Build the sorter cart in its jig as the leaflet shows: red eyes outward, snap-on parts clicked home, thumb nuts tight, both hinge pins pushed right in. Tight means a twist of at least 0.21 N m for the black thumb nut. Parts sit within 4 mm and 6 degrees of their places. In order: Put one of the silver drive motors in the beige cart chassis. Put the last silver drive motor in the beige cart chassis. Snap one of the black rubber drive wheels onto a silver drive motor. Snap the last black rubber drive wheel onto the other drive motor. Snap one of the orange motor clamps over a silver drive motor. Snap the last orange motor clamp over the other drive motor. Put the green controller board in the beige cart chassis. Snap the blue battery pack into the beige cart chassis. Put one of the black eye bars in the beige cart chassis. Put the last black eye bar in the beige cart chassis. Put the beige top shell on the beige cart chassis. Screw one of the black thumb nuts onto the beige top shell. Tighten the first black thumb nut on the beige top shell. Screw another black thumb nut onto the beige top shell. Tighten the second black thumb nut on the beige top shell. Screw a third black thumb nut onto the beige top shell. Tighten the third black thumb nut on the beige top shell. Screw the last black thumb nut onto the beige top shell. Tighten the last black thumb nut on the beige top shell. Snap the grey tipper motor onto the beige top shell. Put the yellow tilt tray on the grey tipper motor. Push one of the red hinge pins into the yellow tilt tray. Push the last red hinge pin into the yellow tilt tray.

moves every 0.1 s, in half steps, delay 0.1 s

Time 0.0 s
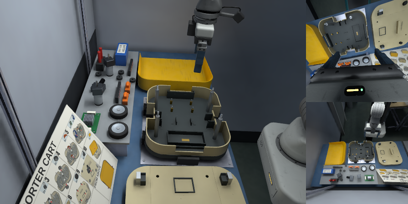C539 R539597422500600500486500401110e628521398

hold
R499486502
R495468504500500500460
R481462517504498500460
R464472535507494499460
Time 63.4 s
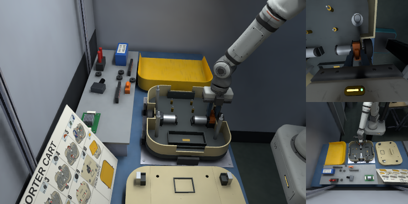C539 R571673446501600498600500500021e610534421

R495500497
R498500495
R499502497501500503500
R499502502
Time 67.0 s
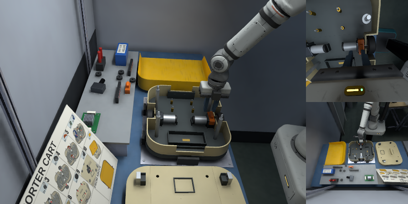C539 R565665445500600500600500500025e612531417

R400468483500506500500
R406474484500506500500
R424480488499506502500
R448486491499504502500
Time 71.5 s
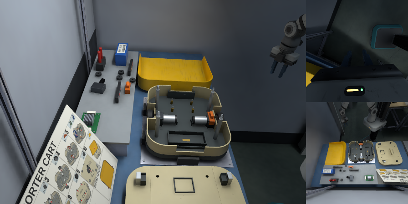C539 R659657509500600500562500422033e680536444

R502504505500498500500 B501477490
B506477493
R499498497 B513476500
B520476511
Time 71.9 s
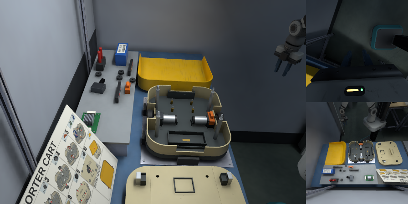C539 R664657513499600500559501419033e682535447

R496502503 B527477516
B533478517
B537478518
R499502502 B541479518
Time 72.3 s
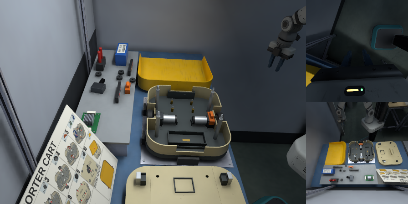C539 R658657524500600500558500419033e677535457

B545480518
B547480518
B548481518
B549482518
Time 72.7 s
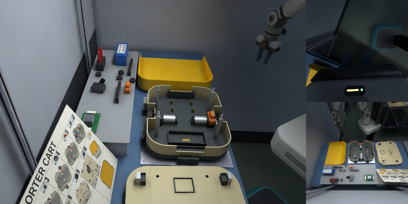C539 R648658541500600500558500419033e667535473

B548482519
B545483519
B541483519
B537484519
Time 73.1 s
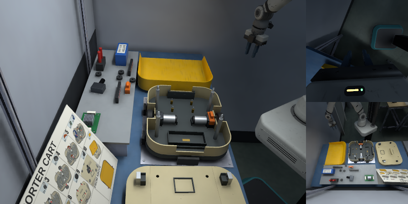C539 R638658558500600500558500419033e657535490

B532484519
B526485519
B519485519
B511485519
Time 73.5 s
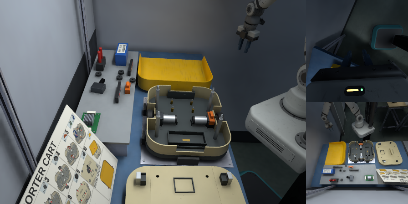C539 R631658569500600500558500419033e650535502

B504485520
B502485523
B502486527
B504486537
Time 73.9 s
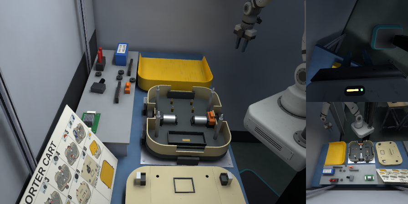C539 R628657570499600500560500420033e647535505

R497502501 B506486549
B509487564
R498500499 B511488579
R496500500 B513489594
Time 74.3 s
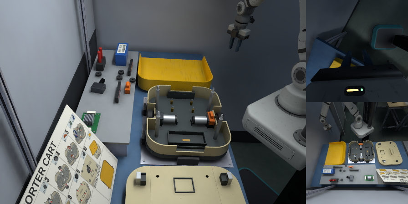C539 R618657570500600500565500424033e642535506

B515491608
B517493619
B519495628
R498500499 B520497637
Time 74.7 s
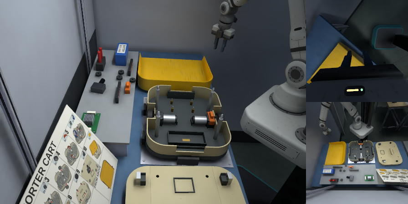C539 R594658565500600500577500436033e630535506

R501498498500498500500 B522500639
R497500498 B522502641
B522504640
B524508633
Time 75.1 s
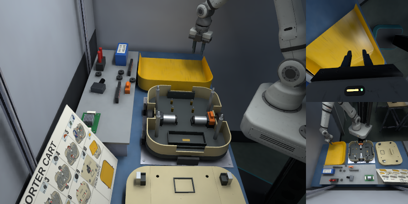C539 R562657549500600500591500458033e613535502

R497502498 B525511622
B520509613
R511496504 B520512599
R503498502500502500500 B522520569
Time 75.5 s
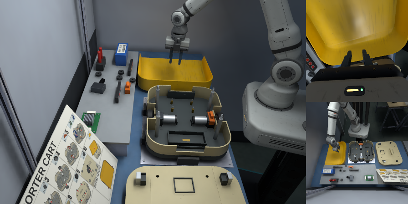C539 R533657521500600499599500488033e594536491

R488506493 B516517556
B510515545
R512494511 B507520526
B504523518
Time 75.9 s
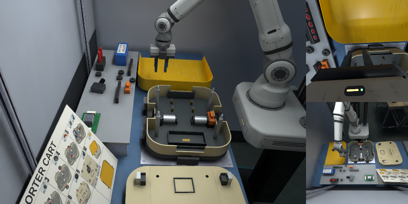C539 R515657501500600499600500505033e580535481

B501522518
B500523513
hold
hold
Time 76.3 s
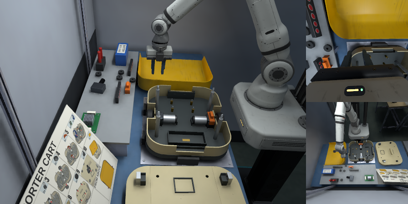C539 R512657497500600500600500508033e578535479

hold
hold
hold
hold
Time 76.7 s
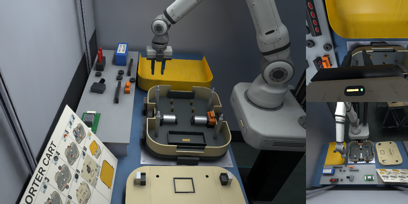C539 R512658497500600500600500508033e578535479

hold
hold
hold
R484496491 B500500500
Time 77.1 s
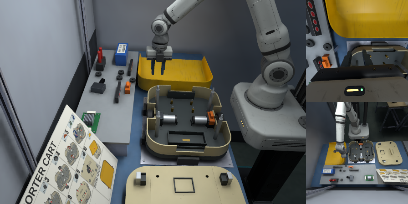C539 R512657497500600500600500509033e578535479

R466492479500502500500
R444488464500504500500
R429484456500506500500
R418484450500506500500
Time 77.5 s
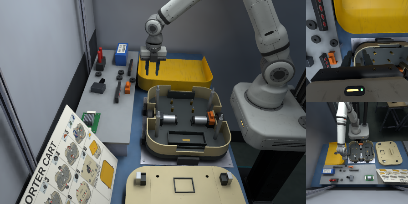C539 R504656492500600500600500507033e575537477

R412486449
R414490457500504500500
R422496468
R443508480
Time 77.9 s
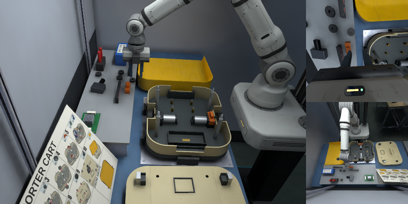C539 R486653482501600500600499503033e565544473

R463516488
R482512495
R494504499501500503500
hold
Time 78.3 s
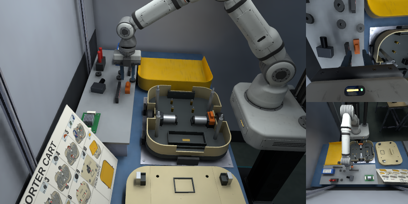C539 R479655480501600500600499503033e559549472

hold
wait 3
R503500499
hold
hold
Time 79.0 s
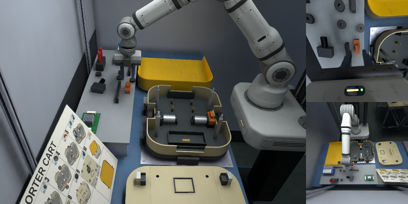C539 R479656480500600500600500503033e559549472

hold
R499518502498502499500
R497538501
R497550501
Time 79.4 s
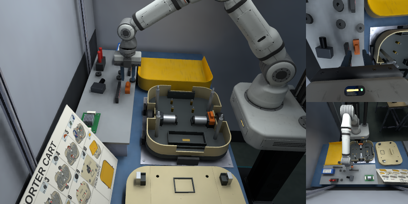C539 R480658480501600500600499502033e558550472

R500542500
R502524501
R500508500
hold
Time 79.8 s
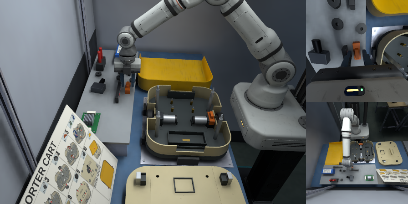C539 R479665480501600499600499502033e555553472

hold
R502500501500500500467
R502502501
hold
hold
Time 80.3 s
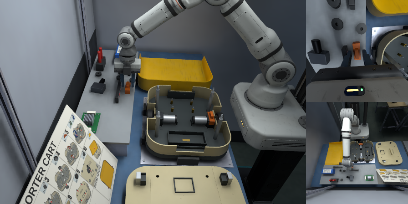C539 R479665480501600500600499502031e555553472

hold
hold
hold
R500500500
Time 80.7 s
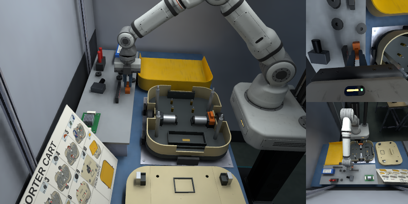C539 R479665480501600499600499502011e555553472

R502484497
R509464491
R534460468
R559470444
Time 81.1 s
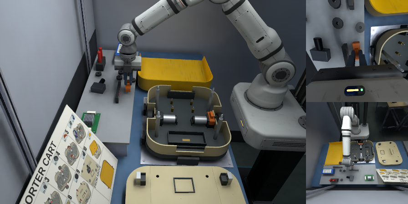C539 R481661479500600500600500502011e557551472

R581484421
R593494412
R598504406500502500500
R597510408
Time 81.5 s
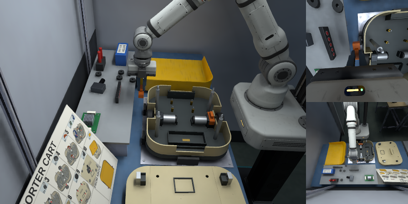C539 R498658462500600500600500502011e568541465

R585520417
R569528433
R540536461
R519536483
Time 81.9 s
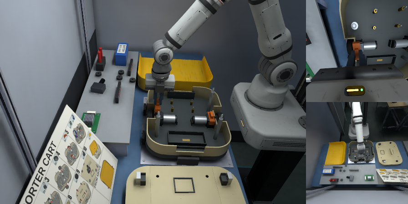C539 R514663446500600500600500501011e576536457

R504524497
R500508500
R500500500
hold
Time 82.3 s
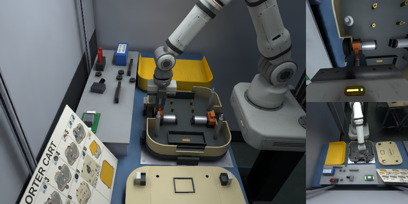C539 R515667445500600500600500501011e574537456

R500502500
R502504501500502500500
R502510501498502499500
R502516501
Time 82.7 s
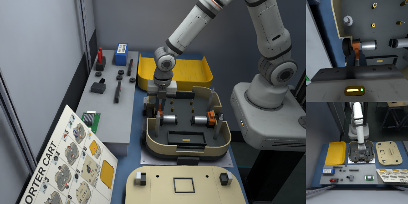C539 R515668445500600500600500501011e574537455

R500520500
R500522500
R500524500
hold
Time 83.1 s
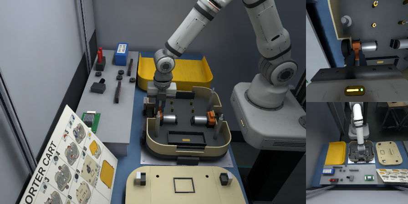C539 R516671445501600499600499500011e572539456

hold
hold
R499506497
R500504496
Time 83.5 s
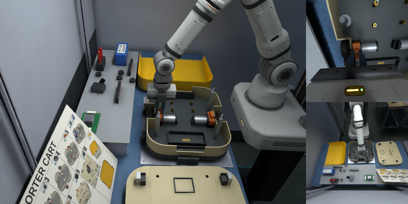C539 R516672445501600499600499501011e571539455

R502504497
R504504500
R503506504
R499506506
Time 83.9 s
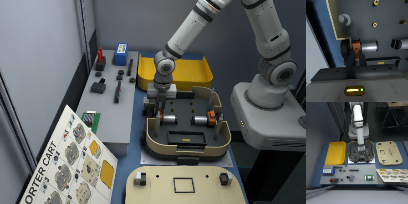C539 R516672445500600499600500500011e571539455

R495506504
R494506499
R496506495501500503500
R499508493
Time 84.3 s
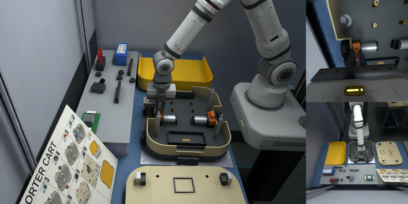C539 R515672445501600499600499500011e571540455

R504502497
R502500501
hold
hold
